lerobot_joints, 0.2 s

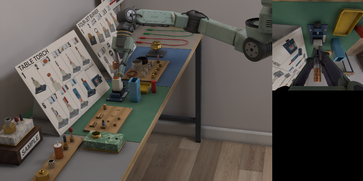R joints 30 95 -75 84 -64 77 141, 773 254 101, -4 59 -81, -100 -7 0, 4. Torso joints 598. Base. Camera 14 1856 877, 35 -82 -44, -93 -37 -6
{"j1.pos": 30.5, "j2.pos": 94.5, "j3.pos": -75.3, "j4.pos": 83.9, "j5.pos": -64.5, "j6.pos": 76.8, "j7.pos": 140.8, "grip.pos": 4, "t1.pos": 598.5, "forward.pos": 0.0, "left.pos": 0.0, "turn_left.pos": 0.0}

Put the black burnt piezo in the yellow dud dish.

{"j1.pos": 30.5, "j2.pos": 94.7, "j3.pos": -74.6, "j4.pos": 83.6, "j5.pos": -63.8, "j6.pos": 77.0, "j7.pos": 140.7, "grip.pos": 0, "t1.pos": 598.4, "forward.pos": -0.1, "left.pos": 0.0, "turn_left.pos": 0.0}
